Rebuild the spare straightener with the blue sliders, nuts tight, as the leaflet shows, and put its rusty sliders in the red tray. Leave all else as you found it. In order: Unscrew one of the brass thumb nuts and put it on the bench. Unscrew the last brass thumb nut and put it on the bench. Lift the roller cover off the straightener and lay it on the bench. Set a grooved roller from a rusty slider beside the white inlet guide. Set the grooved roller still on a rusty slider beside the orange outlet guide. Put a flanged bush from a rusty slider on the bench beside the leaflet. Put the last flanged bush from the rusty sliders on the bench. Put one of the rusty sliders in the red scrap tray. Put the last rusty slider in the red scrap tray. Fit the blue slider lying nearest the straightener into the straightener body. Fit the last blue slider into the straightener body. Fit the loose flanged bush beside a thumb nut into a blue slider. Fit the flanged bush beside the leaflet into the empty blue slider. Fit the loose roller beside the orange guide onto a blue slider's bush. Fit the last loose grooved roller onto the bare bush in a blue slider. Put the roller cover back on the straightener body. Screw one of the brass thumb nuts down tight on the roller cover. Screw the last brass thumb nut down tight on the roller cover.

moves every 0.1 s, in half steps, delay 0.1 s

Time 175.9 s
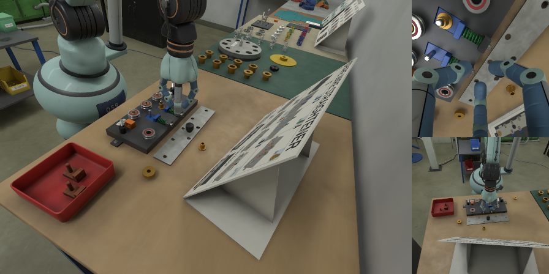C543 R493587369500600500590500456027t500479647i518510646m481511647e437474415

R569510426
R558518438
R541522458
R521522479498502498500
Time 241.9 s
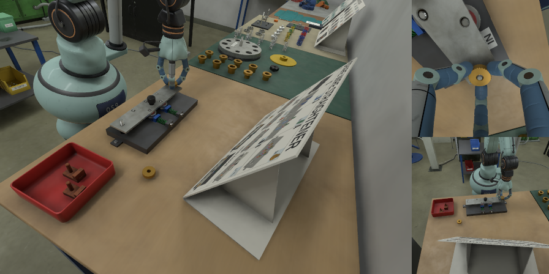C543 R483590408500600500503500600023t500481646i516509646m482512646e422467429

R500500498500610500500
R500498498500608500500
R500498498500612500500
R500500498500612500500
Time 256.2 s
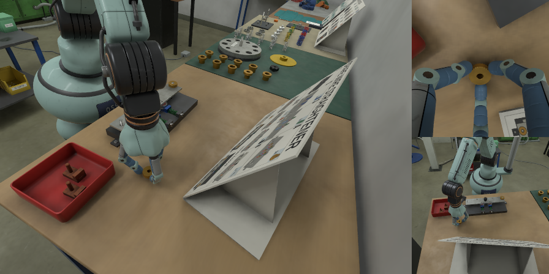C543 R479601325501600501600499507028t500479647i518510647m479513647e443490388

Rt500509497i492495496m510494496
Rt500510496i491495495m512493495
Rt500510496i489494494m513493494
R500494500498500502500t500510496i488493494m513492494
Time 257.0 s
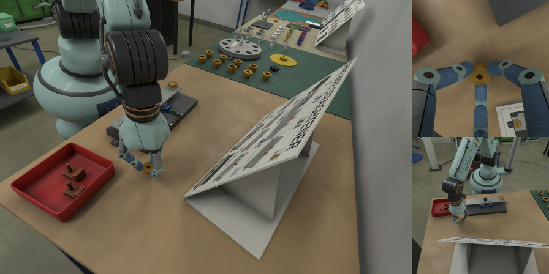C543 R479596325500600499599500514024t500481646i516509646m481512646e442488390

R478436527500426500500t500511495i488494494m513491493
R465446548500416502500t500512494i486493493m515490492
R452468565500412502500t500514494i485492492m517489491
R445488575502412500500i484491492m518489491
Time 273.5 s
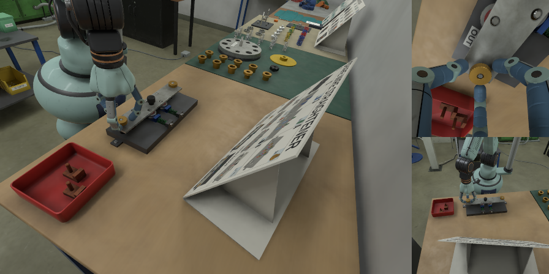C543 R456589354500600500594500465036t500474647i523513647m477513646e426471415

R500500500500390500500
R500500500500390500500
R500500500500392500500
R500500500500392500500
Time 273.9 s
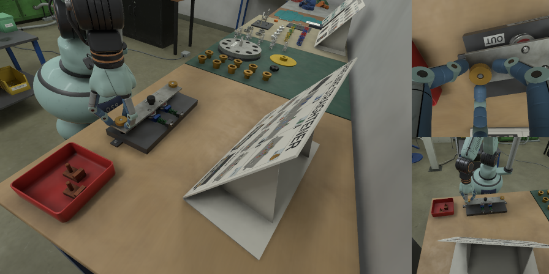C543 R456589354500600500589500546036t500474647i523513647m477513646e426471415

R500500500500390500500
R500500500500390500500
R500500500500390500500
R500500500500390500500
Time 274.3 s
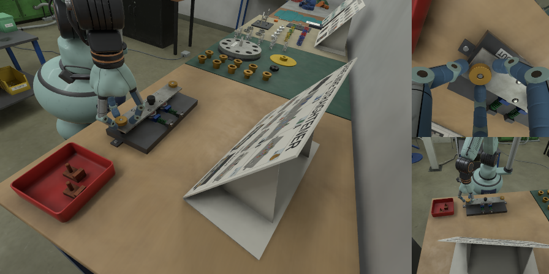C543 R456589354500600500525500597036t500474647i523513647m477513646e426471415

R500500500500416500500
R500500500500460500500
hold
hold
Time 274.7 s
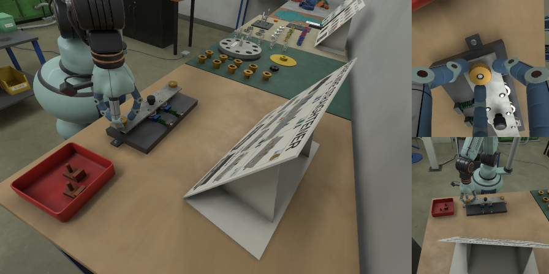C543 R456589354500600500476500597036t500474647i523513647m477513646e426471415

Rt500506500i496498500m504498500
hold
Rt500506500i496498500m504498500
Rt500501500i496498500m504498500
Ri496498500m501500500
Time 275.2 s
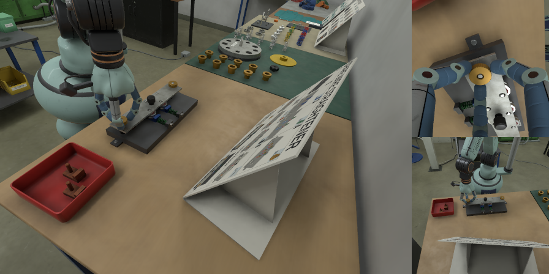C543 R456589354500600500477500597029t500478647i520511647m480511647e426471415

Rt500502499i499500500
Rt500508497i493496497m507496497
Rt500512495i488493494m513493494
R500500500500506500500t500512495i488493493m513492493
R500500500500546498500
R500500500500588498500m512493494
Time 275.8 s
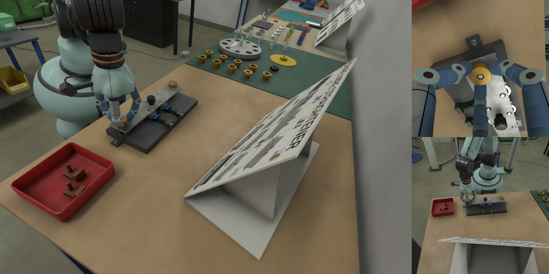C543 R456589354500600500479500598025t500480647i518510646m482510646e426471415

R500500500500606500500t500511495i487494494m512492494
R500500500502608500500t500513495i485493493m513490493
R500498500502610500500t500514494i483492492m515489492
R500498500500610502500t500515493i482491491m515489491
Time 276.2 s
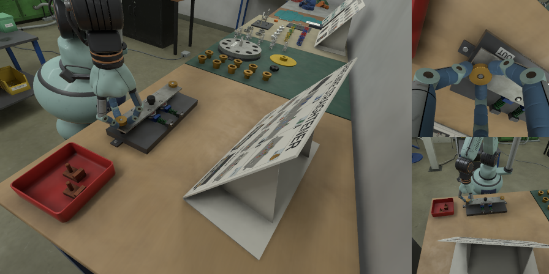C543 R456589354501600500550499586024t500480646i518510646m483511646e426471415

R500500502500612502500m515488491
R500500500500610500500
R500498500500610500500
R500498500500612500500
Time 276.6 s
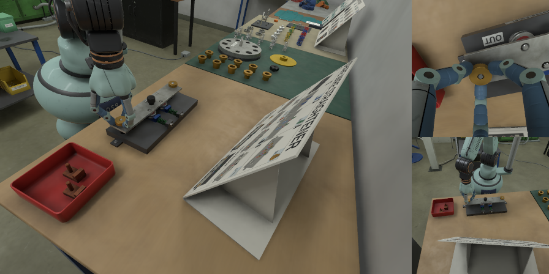C543 R456589354500600500598500521024t500481646i518510646m483511646e426471415

R500500500500610500500
R500500500500608500500
R500500500502610500500
R500500500502612500500
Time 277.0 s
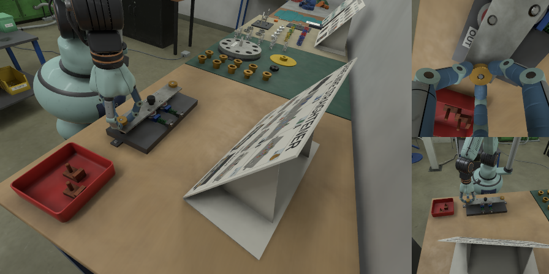C543 R456589354500600500581500442024t500481646i518510646m483511646e426471415

R500500500500612500500
R500498500500610500500i482492491
R500498498500610502500
R500500498500612502500
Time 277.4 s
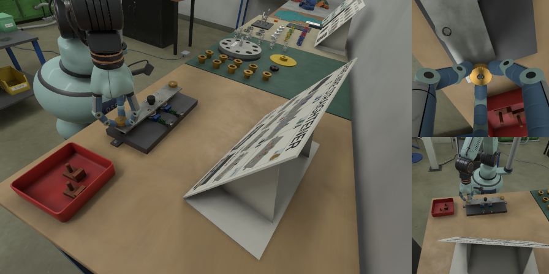C543 R456589354501600500511500401024t500481646i518510646m483511646e426471415

R500500500500612500500
R498500500500610500500
R498500500500610500500
R500500500500610502500
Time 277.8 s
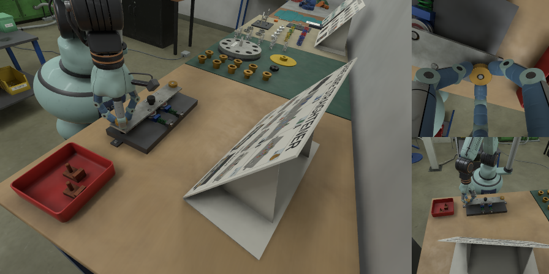C543 R456589354501600500433501426024t500481646i518510646m483510646e427471415

R498500500500610502500
R498500500500610500500
R498500500500610500500
R498500500500610502500
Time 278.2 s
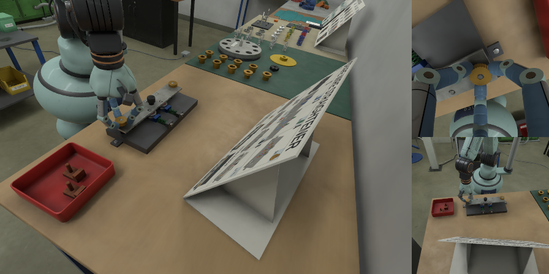C543 R457589354501600500400501500024t500481646i517510646m483510646e427471415

R500500500500610502500
R500500500500602500500
R500500500500562500500i482492491m515488492
R500498502500522500500
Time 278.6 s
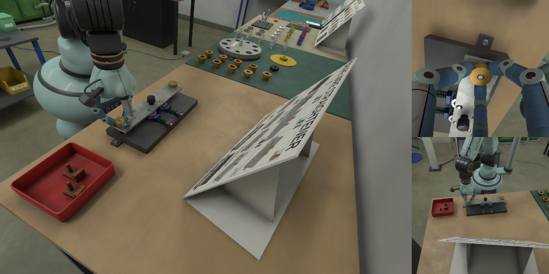C543 R456590354501600500432500573024t500481646i517510646m482510646e427471415

hold
hold
R500500500500498500500t500511495i487494493m512491493
R500500500500496500500t500504498i495498498m504497498
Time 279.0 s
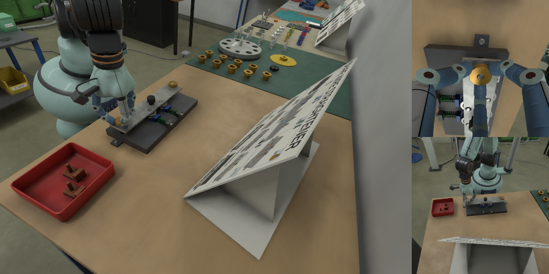C543 R456589354501600500439501580024t500481646i517510646m482510646e426471415

Rt500499500i501500500m499501500
R500500500500490500500t500497500i503501500m497501500
R500500500500452500500t500495500i504502500m496502500
R500500500500412500500t500494500i505503500m496503500
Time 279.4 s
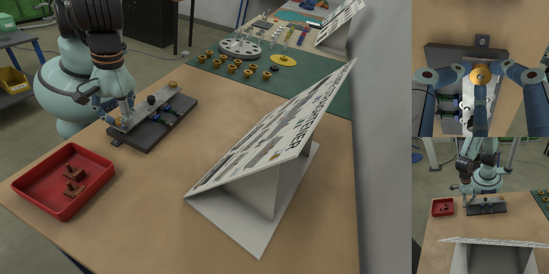C543 R456589354501600500436501577028t500478647i519511646m480511646e426471415

R500500500500394500500t500496500i503502500m498502500
R500500500500392500500
R500500500500390500500
R500500500500392498500
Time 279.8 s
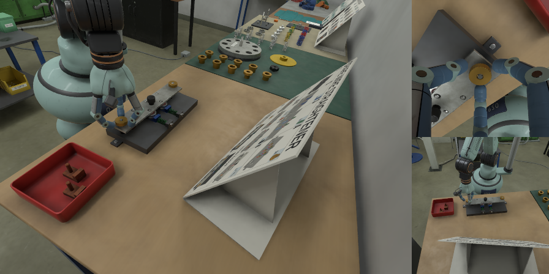C543 R456589354500600500401500513037t500473647i523513646m477513646e427471415

R500500500500390498500
R500500500500392500500
R500500500500390500500
R500500500500390500500
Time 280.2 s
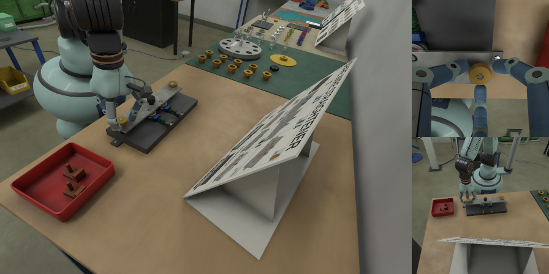C543 R456589354500600500423500436037t500473647i523513646m477513646e427471415

R500500500500388498500
R500500500500390498500
R500500500500392500500
R500500500500390500500
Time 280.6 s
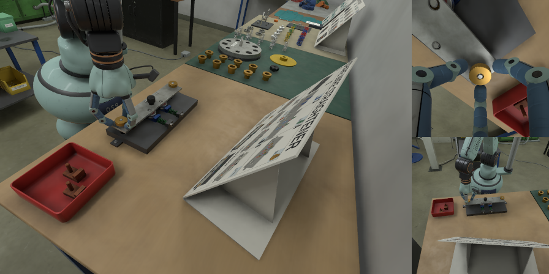C543 R456589354501600500496500400037t500473647i523513646m477513646e426471415

R500500500500392500500
R500500500500390500500
R500500500500392500500
R500500500500392498500
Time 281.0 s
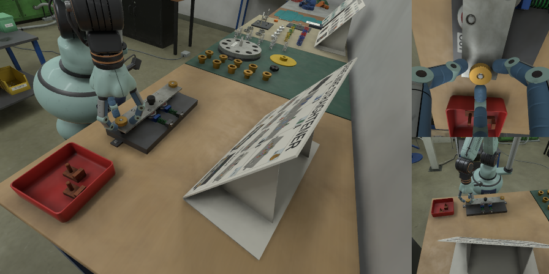C543 R456589354500600500572500431037t500473647i523513646m477513646e427471415

R500500500500390498500
R500500500500390500500
R500500500500390500500
R500500500500390500500
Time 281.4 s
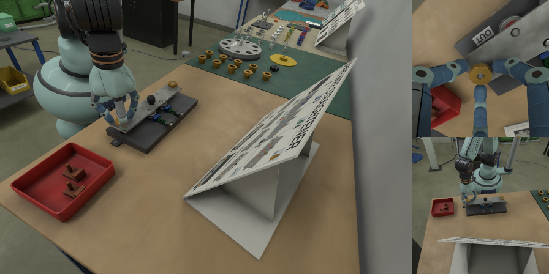C543 R456589354501600500600499506037t500473647i523513646m477513646e427471414

R500500500500390500500
R500500500500390498500
R500500500500390498500
R500500500498390500500
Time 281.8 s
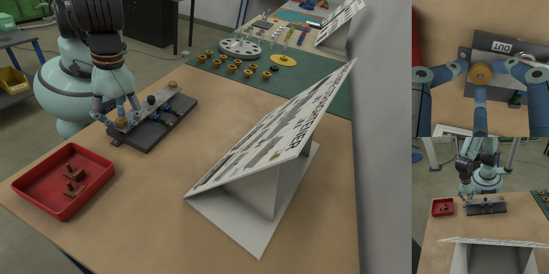C543 R456589354501600501563499578037t500473647i523513646m477513646e427471414

R500500500498390500500
R500500500500398498500
R500500500500438498500
R500500500500478500500
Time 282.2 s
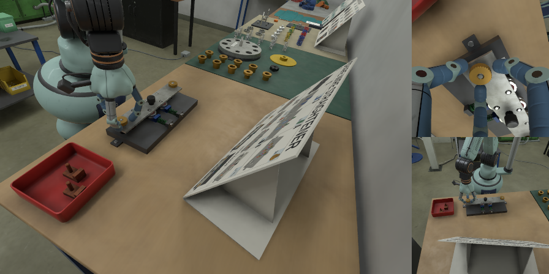C543 R456589354501600500486500599037t500473647i523513646m477513646e427471414

hold
hold
Rt500505500i497498500m504498500
hold
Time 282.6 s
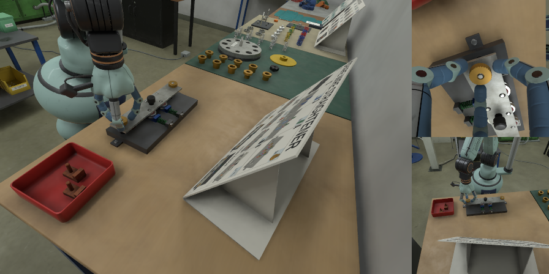C543 R456589354501600500476500597037t500473647i523513646m477513646e427471414

Rt500505500i497498500m504498500
Rt500505500i496498500m504497500
Rt500505500m504497500
Rt500500499i496498500m500499500
Rt500505498i494497498m506496497
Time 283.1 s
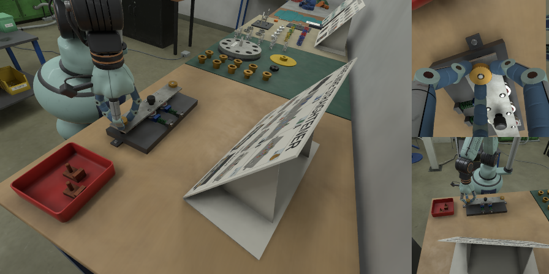C543 R456589354501600500476500597027t500478647i519511647m481511647e427471414

Rt500511495i488493494m513492493
Rt500514494i486492492m516491491
Rt500511496i489493494m513493494
R500500500500526500500m512493494
R498500500500570502500
R498500500500598502500i488494494
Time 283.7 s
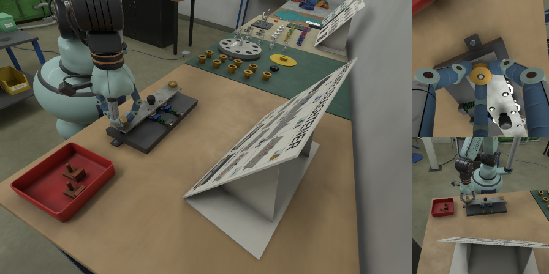C543 R456589354501600500491500600025t500480647i518510646m483511646e427471414

R500500502498610502500t500510495m512491494
R498500502498612500500t500512495i485493493m514490493
R498500500500610500500t500513494i484493492m515489492
R500500500502610500500t500514493i483492491m516489490
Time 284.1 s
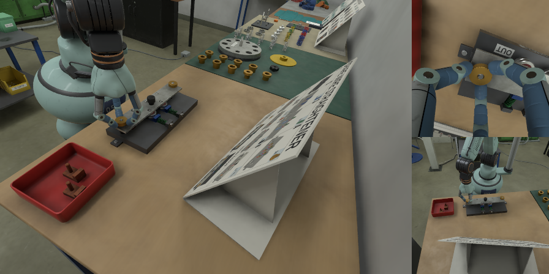C543 R456590354500600499567500574024t500480646i518510646m483511646e426471415

R500500500500610500500
R500500500500612500500m516489491
R500498502500610500500
R500498500500610500500
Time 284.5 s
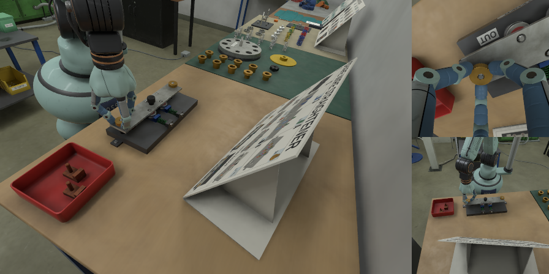C543 R456590354500600500600500499024t500481646i518510646m483511646e427471414

R500500500500608500500
R500500500500612500500
R500500500500610500500
R500500500500610500500
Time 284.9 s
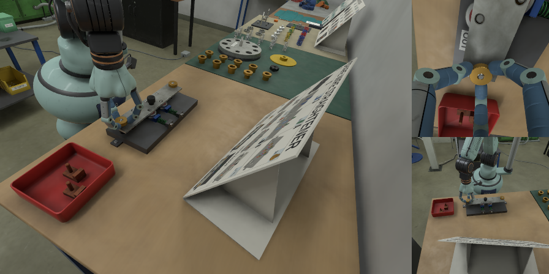C543 R456590354500600500566500425024t500481646i518510646m483511646e427471414

R500498500500610502500t500513494m515488491
R500498500500610502500
R500500500500608500500
R498500500498608500500
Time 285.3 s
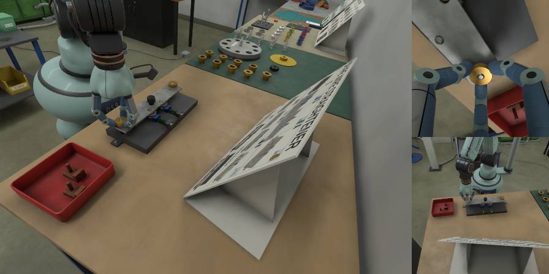C543 R456590354500600500489500401024t500480646i518510646m483511646e427471414

R498500500498610500500i482493491
R500500500500610500500
R498500500500610500500
R498500500500610500500
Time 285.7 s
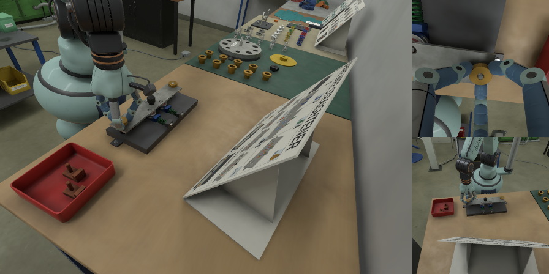C543 R456590354500600500419500442024t500480646i518510646m483510646e427471414

R498498500500608500500
R498500500500610502500m514488492
R498500500500610502500
R498500500500610500500
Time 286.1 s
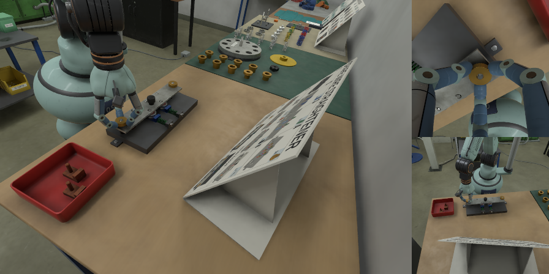C543 R456590354500600500402500521024t500480646i517510646m483509646e427471414

R498500500500610500500
R498500500500586502500
R498500500500540502500
Ri485492492m517490491
